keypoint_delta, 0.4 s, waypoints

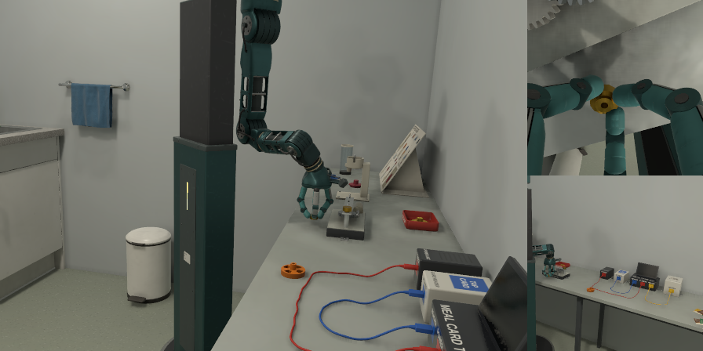R 177 417 1403, 0 100 0, -90 0 -43, 16, tips 0 -21 152, 6 3 146, -18 11 151. Base. Camera 453, 1 21 98, 100 -4 0

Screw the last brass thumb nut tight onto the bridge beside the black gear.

R499494500487501483515500494t500512495i498498499m516491492 B500500500
